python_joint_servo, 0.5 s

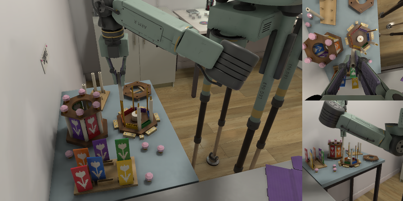R joints -38 110 67 107 61 105 52, 613 -147 234, -3 -1 -100, -78 62 2, 11. Torso joints 618. Base. Camera 958 420 617, -53 -61 -59, -76 66 -1
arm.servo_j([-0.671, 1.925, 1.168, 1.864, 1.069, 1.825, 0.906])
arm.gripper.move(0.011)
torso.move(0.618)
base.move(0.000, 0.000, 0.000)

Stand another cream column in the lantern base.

arm.servo_j([-0.667, 1.914, 1.187, 1.870, 1.080, 1.818, 0.905])
arm.gripper.move(0.000)
